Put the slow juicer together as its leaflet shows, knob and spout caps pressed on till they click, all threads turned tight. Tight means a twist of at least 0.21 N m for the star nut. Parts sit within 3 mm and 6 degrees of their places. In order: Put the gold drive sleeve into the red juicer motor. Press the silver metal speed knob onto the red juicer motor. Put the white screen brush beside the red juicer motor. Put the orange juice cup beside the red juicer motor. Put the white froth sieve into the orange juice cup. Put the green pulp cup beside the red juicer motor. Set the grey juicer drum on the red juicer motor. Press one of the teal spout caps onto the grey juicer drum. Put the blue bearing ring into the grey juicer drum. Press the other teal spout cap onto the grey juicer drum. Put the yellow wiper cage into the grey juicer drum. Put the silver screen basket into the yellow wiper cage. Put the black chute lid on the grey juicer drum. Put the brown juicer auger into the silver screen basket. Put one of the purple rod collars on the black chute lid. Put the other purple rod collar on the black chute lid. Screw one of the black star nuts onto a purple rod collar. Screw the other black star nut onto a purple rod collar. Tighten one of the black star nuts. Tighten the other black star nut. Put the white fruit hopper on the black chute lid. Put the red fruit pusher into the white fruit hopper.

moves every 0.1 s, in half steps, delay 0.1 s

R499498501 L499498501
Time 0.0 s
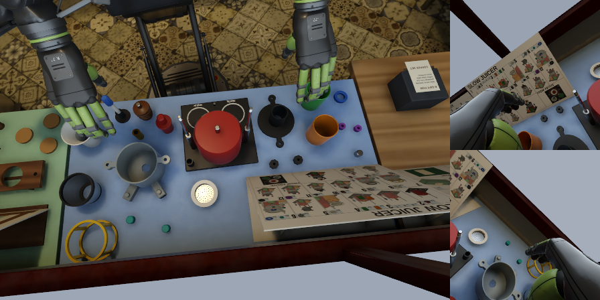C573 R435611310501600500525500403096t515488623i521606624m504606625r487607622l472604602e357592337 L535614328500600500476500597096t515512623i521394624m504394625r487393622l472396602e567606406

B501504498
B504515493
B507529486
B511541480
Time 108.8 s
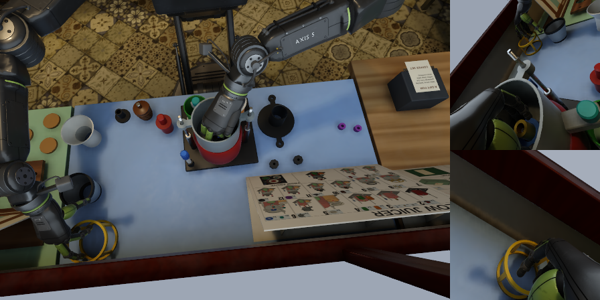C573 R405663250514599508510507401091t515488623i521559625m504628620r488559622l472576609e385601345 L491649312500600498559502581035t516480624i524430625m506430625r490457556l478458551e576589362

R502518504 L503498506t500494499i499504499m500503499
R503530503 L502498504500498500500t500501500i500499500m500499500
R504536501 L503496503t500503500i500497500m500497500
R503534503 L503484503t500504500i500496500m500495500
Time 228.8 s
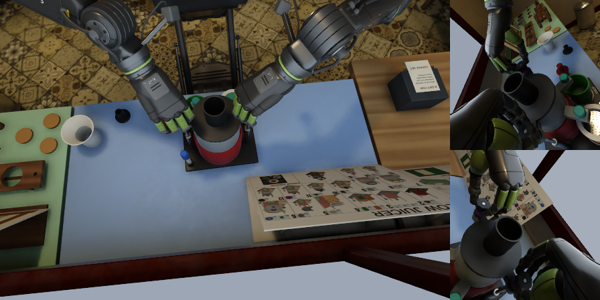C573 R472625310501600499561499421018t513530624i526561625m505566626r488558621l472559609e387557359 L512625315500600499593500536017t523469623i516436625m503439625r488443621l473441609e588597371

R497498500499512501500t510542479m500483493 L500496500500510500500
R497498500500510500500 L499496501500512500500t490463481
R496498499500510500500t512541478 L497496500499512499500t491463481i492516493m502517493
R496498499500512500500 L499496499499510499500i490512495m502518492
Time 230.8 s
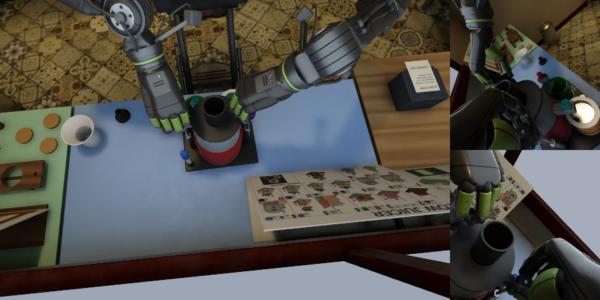C573 R473625310501600499535498406017t521532623i518563625m503565625r488558621l472559609e394551359 L512625316499600499600501505015t518468623i524441624m502434626r488443621l473441609e584600367

hold
L496498502500500500500
Rt500538481
hold
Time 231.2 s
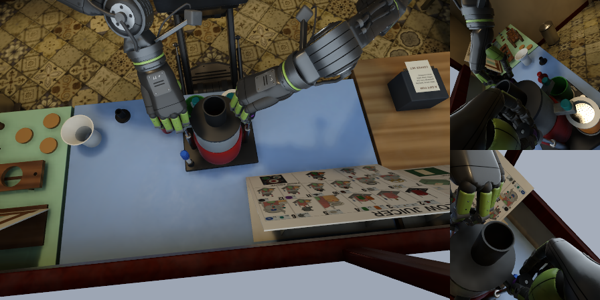C573 R473625310501600499536498407017t520532623i518563625m503565625r488558621l472559609e394551359 L512625316499600499600501506015t517468623i523442624m502434626r488443621l473441609e584600367

hold
hold
Rt499538481 L496498502500500500500
hold
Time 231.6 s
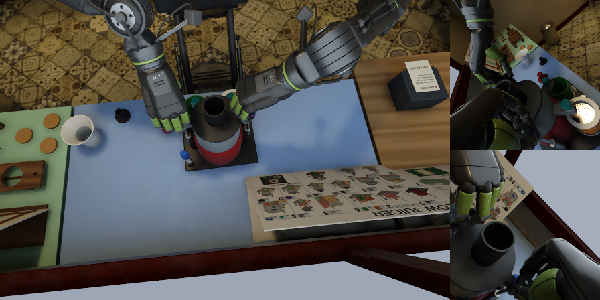C573 R473625310501600499535498406017t520532624i518563625m503565626r488558621l472559609e394551359 L512625316499600499600501506015t517468623i523442624m502434626r488443621l473441609e585600367

hold
Rt498538481
R489498498500504500500 Lt496478492i497510496m503515494
R486500495501510501500e501504496 L496498499500498497500t499496499i499502499m501503499
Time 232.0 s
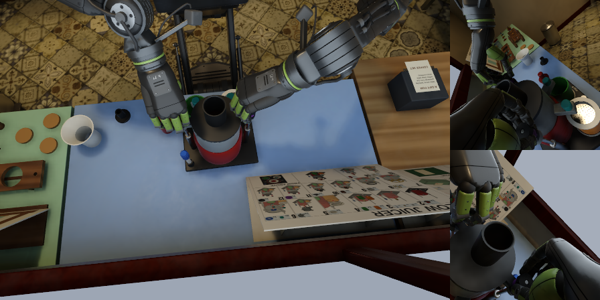C573 R473625310501600499535498406017t519532624i518563625m503565626r488558621l472559609e394551359 L512625316498600499600502507015t517468623i523442624m502434627r488443621l473441609e585600368

R484500494502516504500t497538481e504508490 Lt500502500i500498500m500498500r500498500l500498500
R484500494500520503500e507508490 L497498497t500503500i501497500m500496500r500496500l500496500
R483500495499520501500e505504494 L497498497501500499500t499508500i500492500m500494499r500488500l500491500
R494498500500498500500e503500500 L494498500500500500500t498512500i499487500m501491498r500485500l499485501
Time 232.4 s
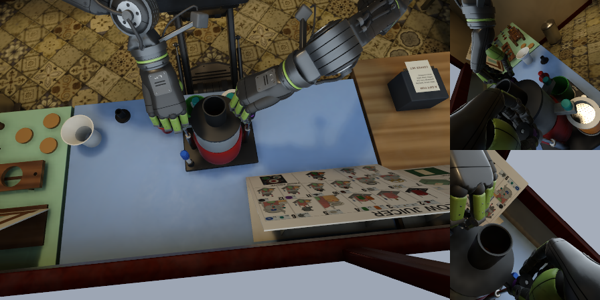C573 R473625310501600499526499403018t517531624i518562625m503565626r488558621l472559609e395552357 L513625316499600499600501508021t517470623i524438625m502430627r488441621l473439609e585599367

Rt504541478m502486494 Li498486500m502494498l500488501
Lt499505501i498492501m502499500r500493500l500492500
Li498499501
Lt499499501m501501501
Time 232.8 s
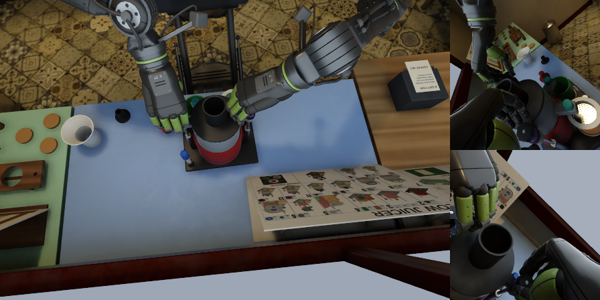C573 R473625310501600500528500404018t517532624i518562625m504565626r488558621l472559609e395552358 L512625315499600499600501508041t516481624i522424625m503426625r488427621l472425609e585600367

Ll500499500
R489500498499508501500
R484500496499514501500
R483500495500512503500
